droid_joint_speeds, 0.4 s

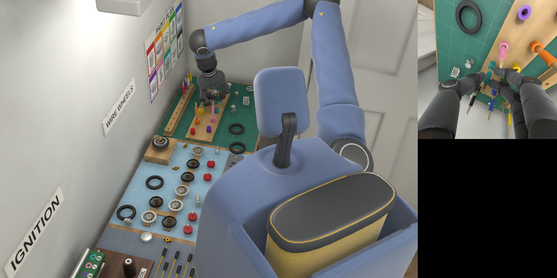R joints 121 28 -128 103 -75 5 89, 818 -262 84, 18 -30 -94, 37 90 -22, 8, tips 0 -14 177, 15 21 178, -15 13 177. Torso joints 559. Base. Camera -551 519 1249, 66 -36 -66, -47 -88 1

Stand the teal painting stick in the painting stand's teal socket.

[0.00, 0.00, 0.00, 0.00, 0.00, 0.00, 0.00, 0.93, 0.000, -0.013, 0.002, 0.000, 0.004, 0.000, 0.000, 0.017, 0.006, 0.000, 0.000, 0.000, 0.000]
